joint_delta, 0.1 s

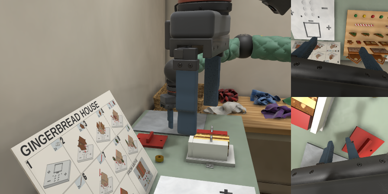R joints 93 24 -97 98 -88 83 -67, 761 38 87, 0 0 -100, 64 77 0, 32. L joints 29 105 -12 114 109 -100 21, 519 631 347, 0 0 -100, 0 100 0, 110. Torso joints 623. Base. Camera 436 968 453, 42 -87 -25, -90 -43 -2

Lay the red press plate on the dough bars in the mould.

R504488493461506491568500 L498500505499502497500500 T497 B500500500
